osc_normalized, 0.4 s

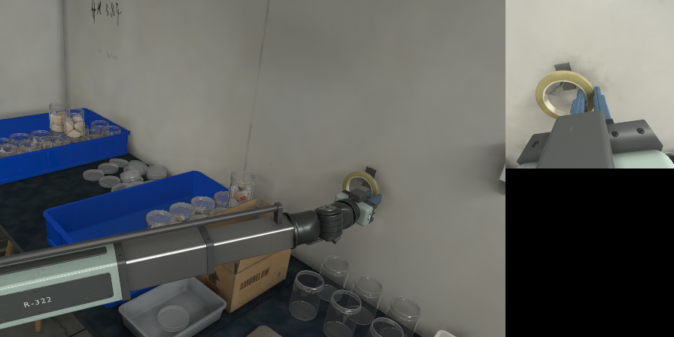R 1005 -345 340, 100 0 0, 0 -100 0, 17. Camera -34 -773 852, 70 58 -41, 68 -72 14

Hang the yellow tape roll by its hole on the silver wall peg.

[0.005, 0.004, -0.022, 0.012, -0.007, 0.001, 0.10]
